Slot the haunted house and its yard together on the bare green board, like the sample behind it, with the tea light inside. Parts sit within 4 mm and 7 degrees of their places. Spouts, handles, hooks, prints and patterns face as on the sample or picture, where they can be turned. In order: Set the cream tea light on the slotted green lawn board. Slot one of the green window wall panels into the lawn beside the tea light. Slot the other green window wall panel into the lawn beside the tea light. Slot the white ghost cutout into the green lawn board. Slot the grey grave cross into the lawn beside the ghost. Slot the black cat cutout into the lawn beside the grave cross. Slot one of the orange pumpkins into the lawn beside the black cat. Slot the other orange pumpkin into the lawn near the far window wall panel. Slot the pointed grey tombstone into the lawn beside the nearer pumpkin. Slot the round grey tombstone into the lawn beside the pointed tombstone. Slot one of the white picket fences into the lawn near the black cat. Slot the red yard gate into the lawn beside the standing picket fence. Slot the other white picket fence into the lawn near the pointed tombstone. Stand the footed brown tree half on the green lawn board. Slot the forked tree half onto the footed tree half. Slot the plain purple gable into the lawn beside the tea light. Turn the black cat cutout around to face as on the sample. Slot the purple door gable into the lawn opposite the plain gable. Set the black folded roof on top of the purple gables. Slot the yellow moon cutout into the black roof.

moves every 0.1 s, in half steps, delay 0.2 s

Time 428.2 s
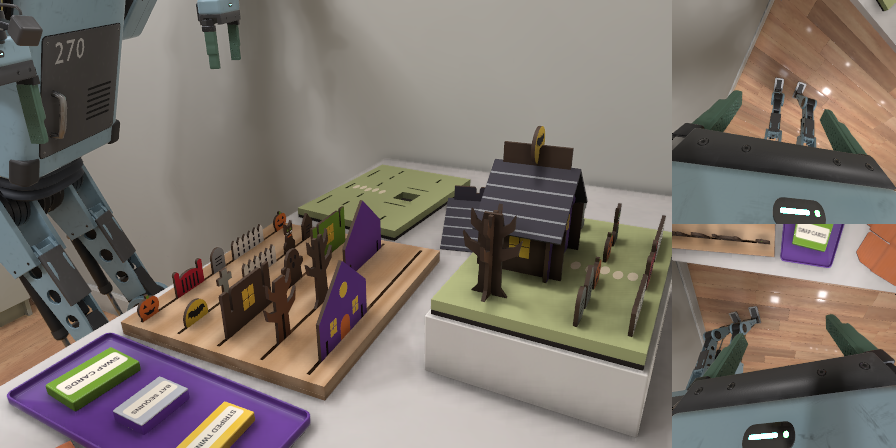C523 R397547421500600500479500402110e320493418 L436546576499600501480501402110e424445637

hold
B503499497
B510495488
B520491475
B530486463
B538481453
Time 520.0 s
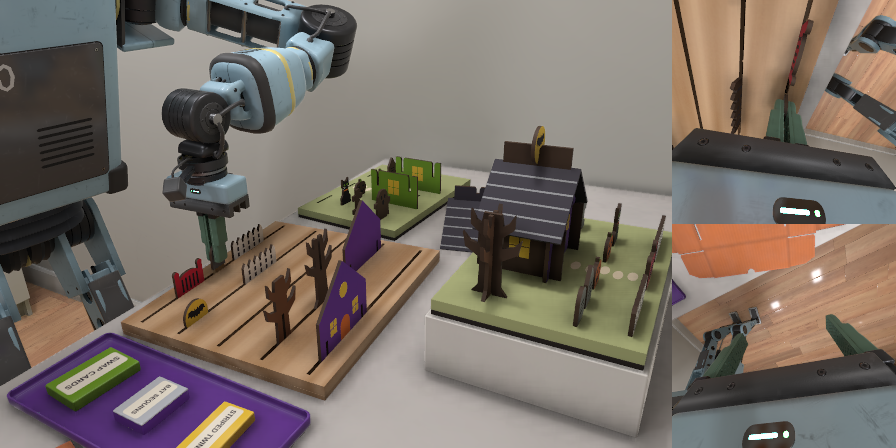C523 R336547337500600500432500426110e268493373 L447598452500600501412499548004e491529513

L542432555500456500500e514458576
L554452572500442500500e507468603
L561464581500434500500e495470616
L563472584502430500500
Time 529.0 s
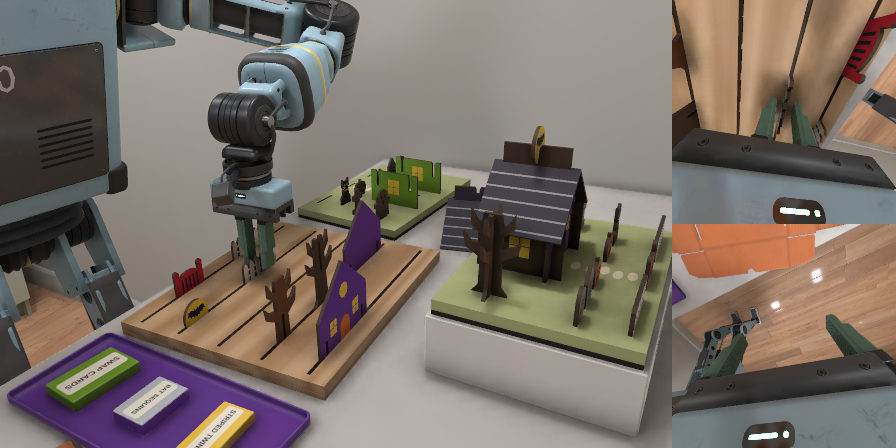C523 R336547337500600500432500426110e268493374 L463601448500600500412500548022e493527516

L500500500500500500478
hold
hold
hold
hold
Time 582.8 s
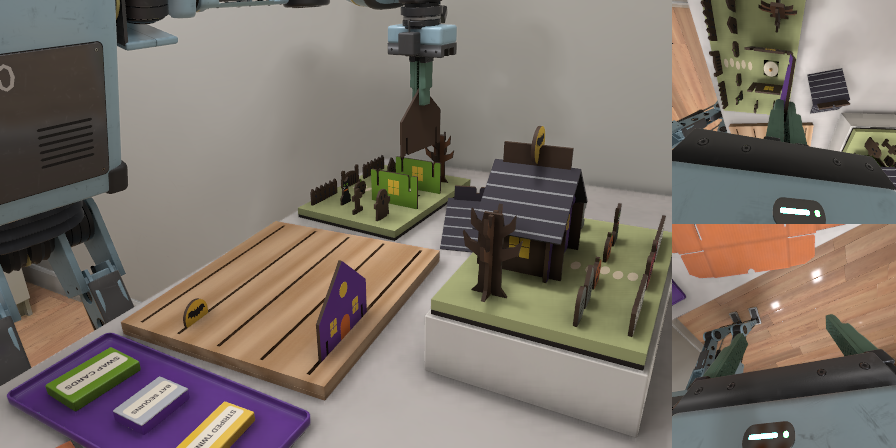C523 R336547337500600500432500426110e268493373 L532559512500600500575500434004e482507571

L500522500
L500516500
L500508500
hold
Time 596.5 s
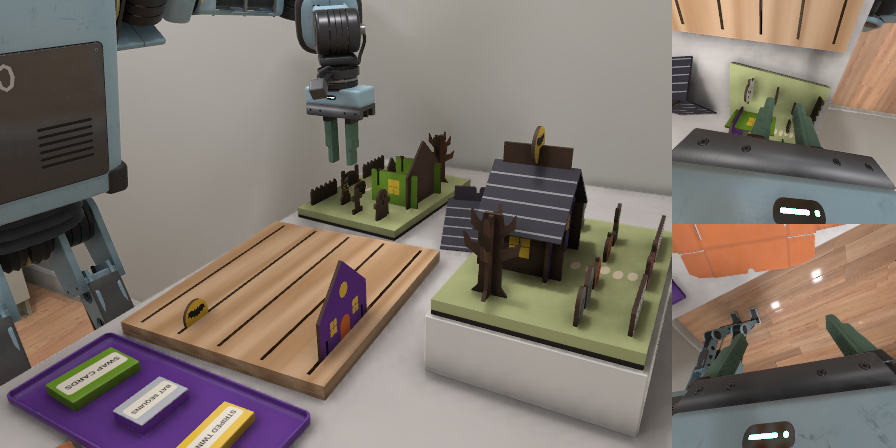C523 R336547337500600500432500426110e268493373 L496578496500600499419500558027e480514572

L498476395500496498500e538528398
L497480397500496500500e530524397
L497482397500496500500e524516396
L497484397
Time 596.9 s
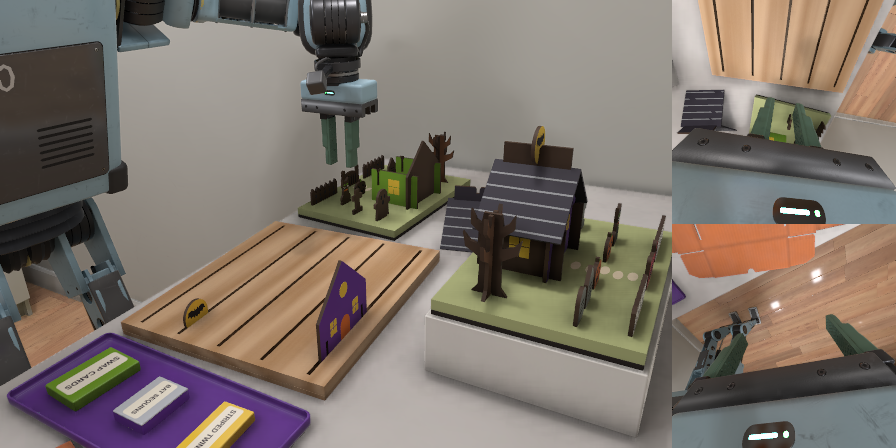C523 R336547337500600500432500426110e268493373 L495572474500600500417500556027e490522551

L498484395500498500500
L498486395500496500500
L498490395500496500500
L498492395498496498500
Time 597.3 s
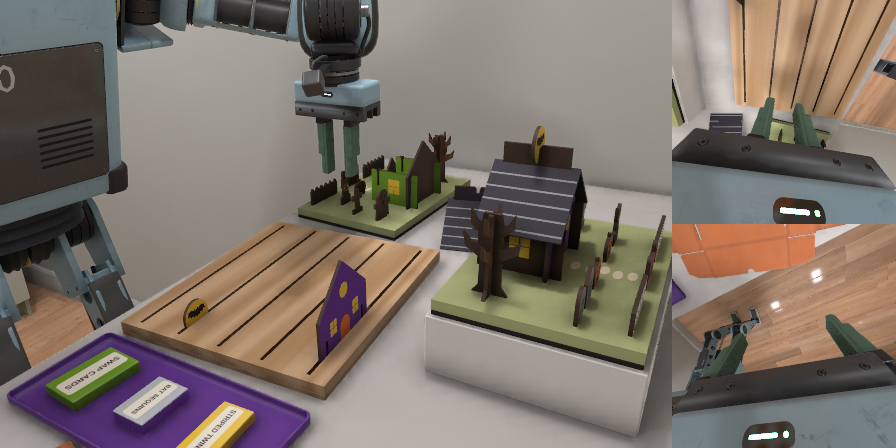C523 R336547337500600500432500426110e268493373 L495568451499600500416499554027e493525527

L500494395498496498500
L499500397500496500500
L497506397500496500500
L497516403
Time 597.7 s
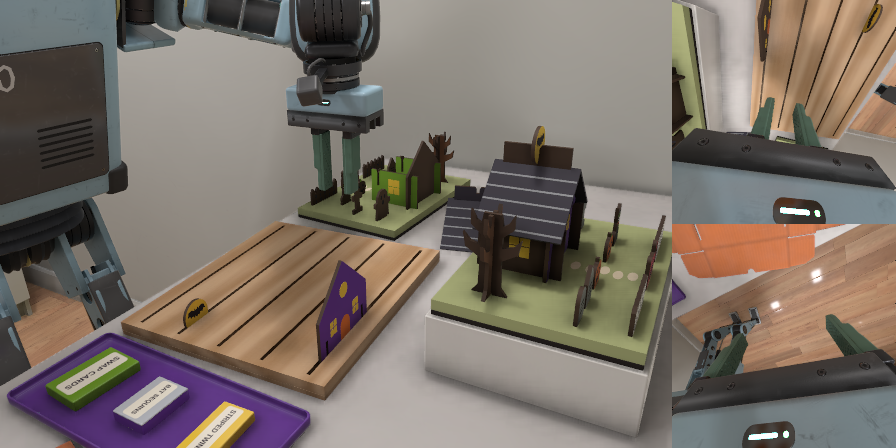C523 R336547337500600500432500426110e268493373 L494566427500600500414499551027e491524503

L500530428498498498500
L501540456
L502540480
L503532494
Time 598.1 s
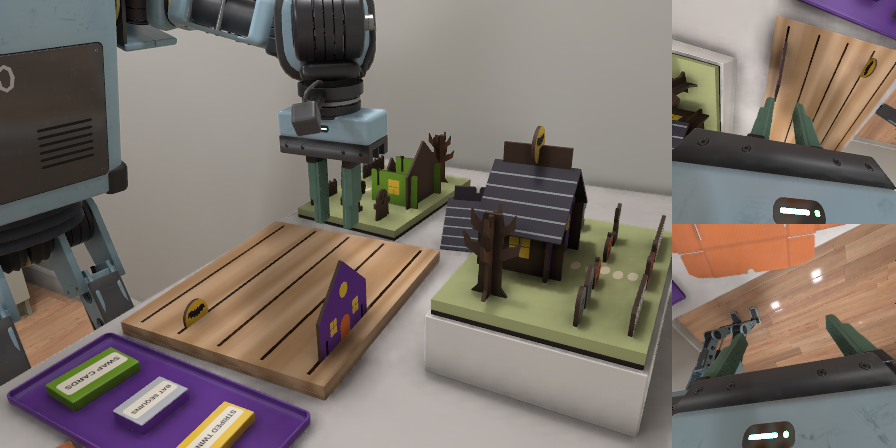C523 R336547336500600500432500426110e268493373 L493570407499600501413499549027e483523483

L502518500
hold
hold
L500514498
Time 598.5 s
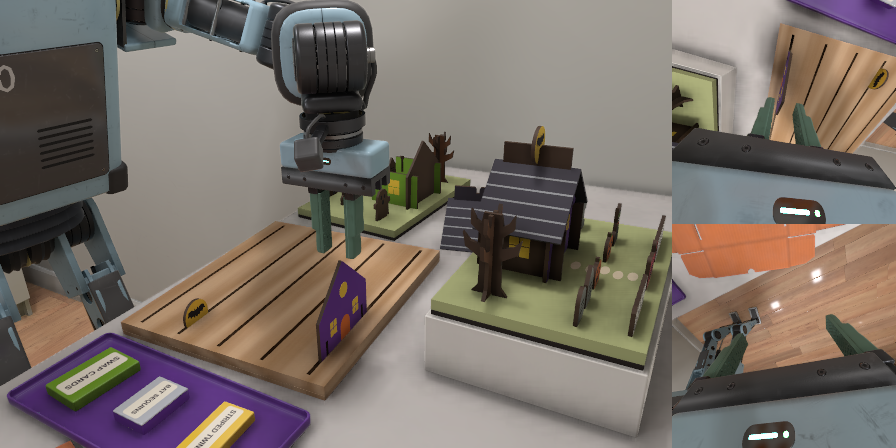C523 R336547337500600500432500426110e268493373 L494576404500600500413500549027e481525480

L502528496
L502536498
L502536500498500498500
L500532500e498508502
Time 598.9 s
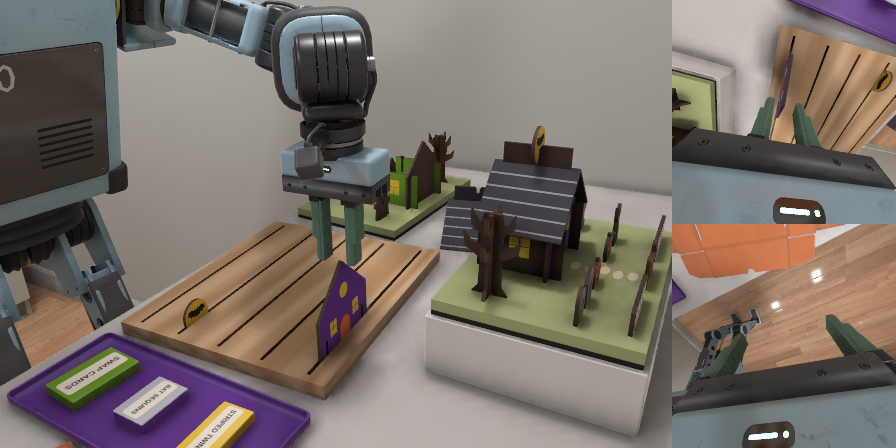C523 R336547337500600500432500426110e268493373 L494579404500600500413500549027e480527480

L500524500500500500500
L500512500
hold
L500500500
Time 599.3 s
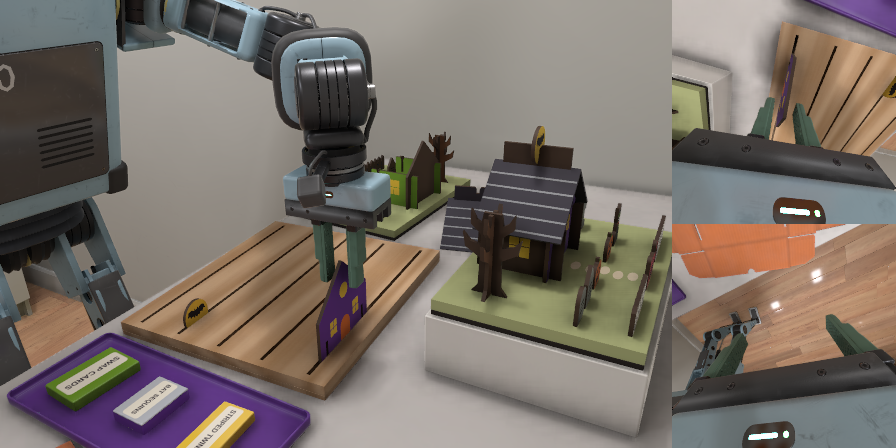C523 R336547337500600500432500426110e268493374 L494586404501600500413501549027e479529480

L500500500500500500473
hold
hold
hold
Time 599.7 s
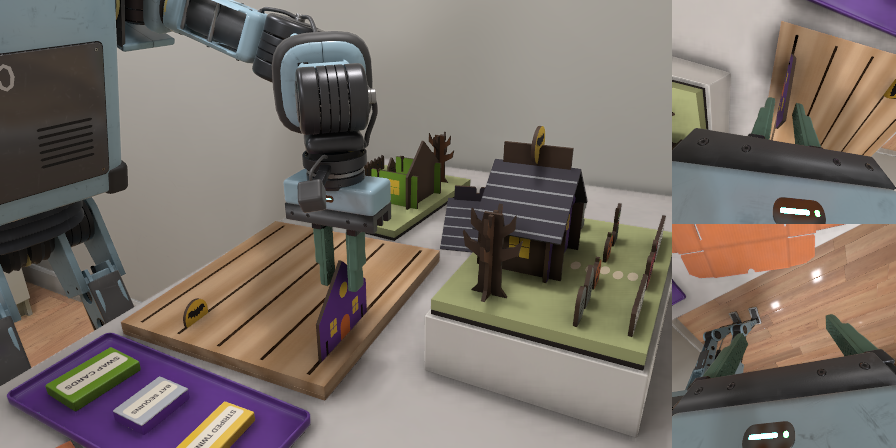C523 R336547337500600500432500426110e268493373 L494587404500600500413500549019e479529480

hold
hold
L500478500
L499456506500496500500
L500444534500476500500
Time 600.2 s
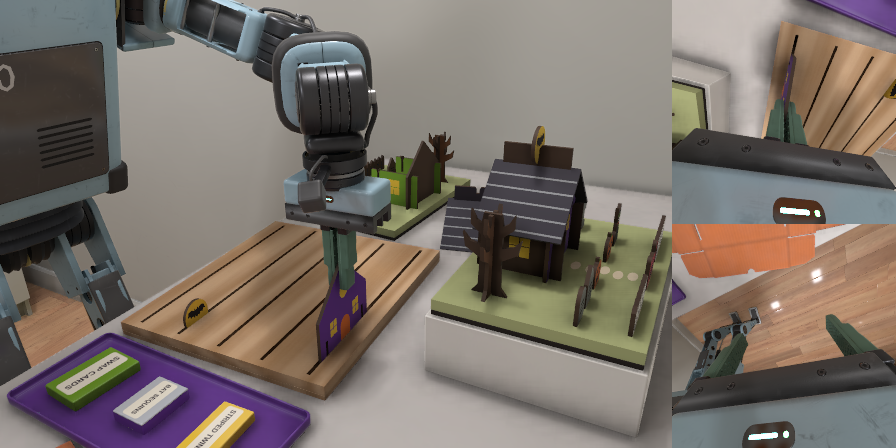C523 R336547337500600500432500426110e268493373 L494587404500600500413500549004e479529480

L503444567500454500500
L504450589500440500500
L503458597500432502500
L503466601502428502500e532502596
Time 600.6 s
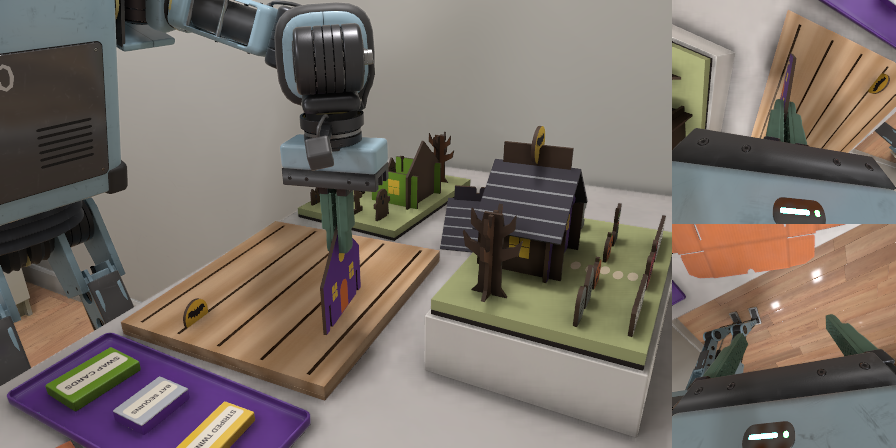C523 R336547336500600500432500426110e268493373 L494576411501600500405501532004e484527488

L505470603502428502500e526496595
L507474603502428500500e523482601
L509474604500426500500e517478602
L510478606500426502500e507486601
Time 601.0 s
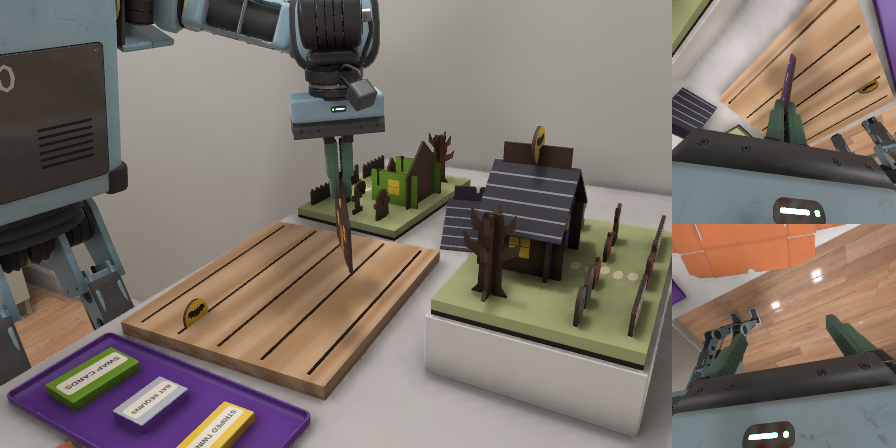C523 R336547337500600500432500426110e268493373 L495568433501600500402501480004e491527509

L512478606502426502500e499488600
L517480604502426502500
L519482603500426502500
L521484603500426500500
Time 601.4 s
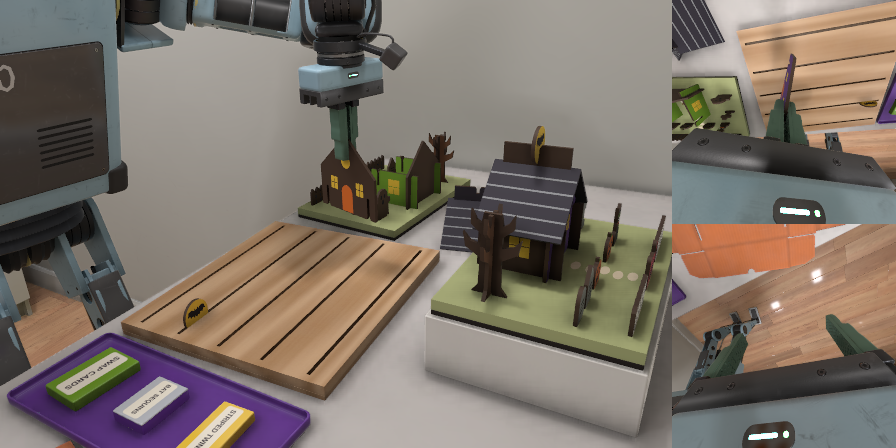C523 R336547337501600500432500426110e268493374 L498562456501600500427501431004e493523531

L525486601502426500500
L529486600500426502500
L529488600500426502500
L531492602502426500500
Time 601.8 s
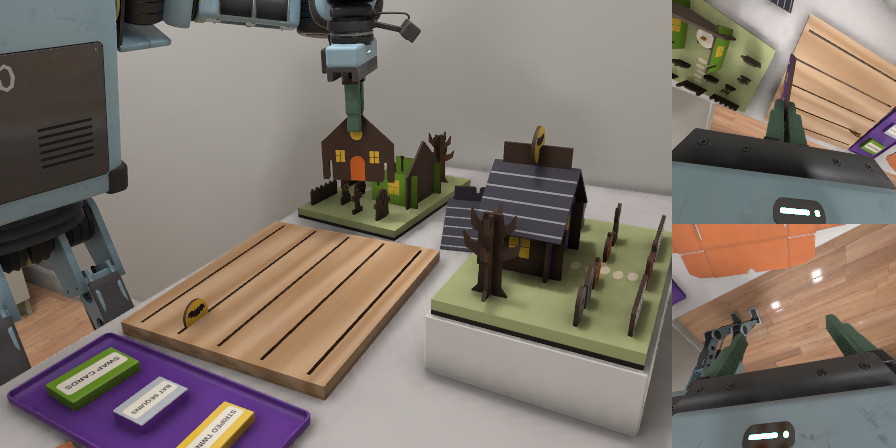C523 R336547337500600500432500426110e268493373 L502559479500600501476501403004e489519553

L535492601500428500500
L537496599500428500500
L538500597500428500500
L533508586500436498500
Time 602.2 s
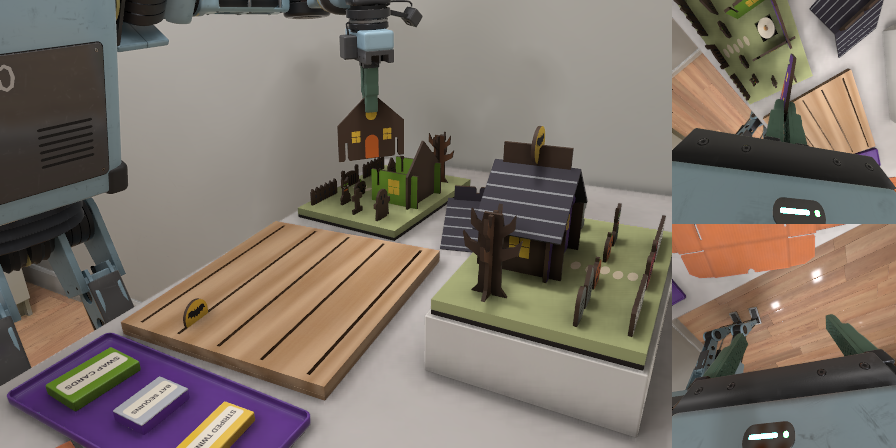C523 R336547337500600500432500426110e268493373 L508557498499600500525501403004e481511572

L528514572500446498500
L521522551500462500500
L515526532500476500500
L506528515
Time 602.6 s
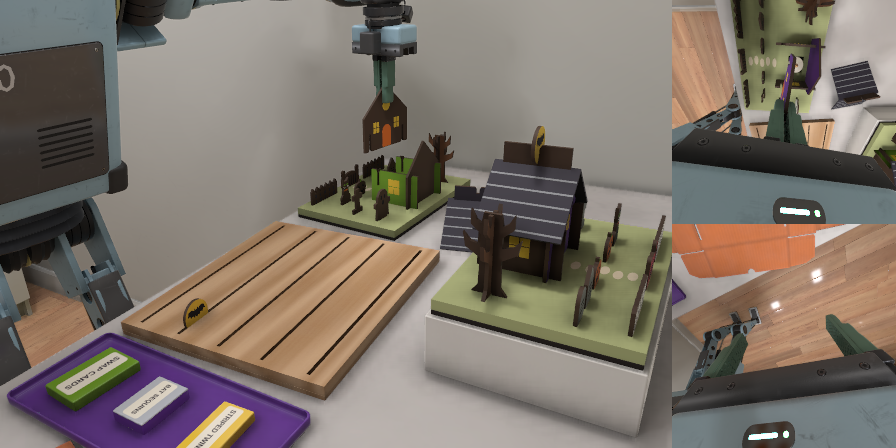C523 R336547337500600500432500426110e268493373 L517558520500600500573500432004e472503583

L502526504500498500500
L500520500
L500514498
L500508498
